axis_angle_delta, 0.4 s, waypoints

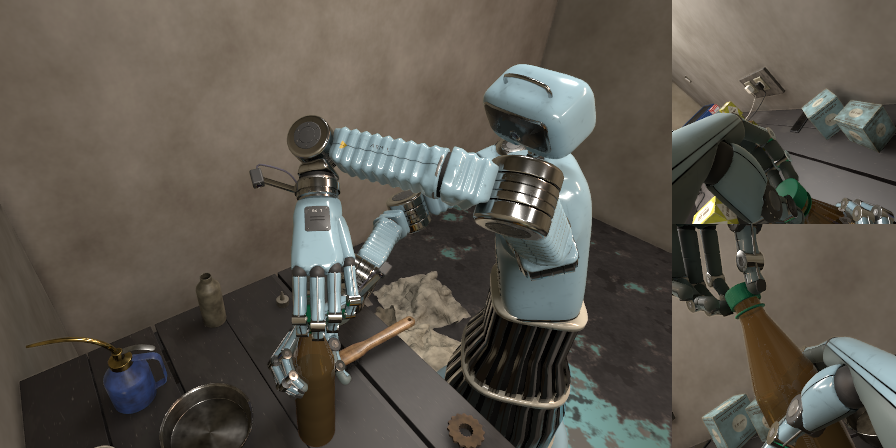R 436 516 162, -54 77 -33, 74 63 24, 60, tips 16 53 129, 25 129 127, 7 129 128, -12 130 123, -27 128 106. L 455 509 295, -1 2 -100, 31 -95 -2, 28, tips 16 -66 127, 25 -110 128, 6 -111 128, -11 -105 122, -28 -107 106. Camera 322 907 730, 20 -80 -56, -97 -24 1

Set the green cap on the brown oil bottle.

right position: 0.0 0.0 0.1; rotation: -0.42 -0.91 -0.03 0.1; gripper: 4.5; thumb: 0.1 0.8 0.0; index: -0.1 -0.9 0.0; middle: 0.0 -0.4 0.0; ring: 0.0 -0.3 0.0; little: 0.0 0.0 0.0
left position: -0.1 0.0 -0.2; rotation: -0.50 -0.13 0.85 2.2; gripper: 2.5; thumb: 0.0 -0.1 0.0; index: 0.1 0.2 0.0; middle: 0.0 0.0 0.0; ring: 0.0 0.0 0.0; little: 0.0 0.0 0.0
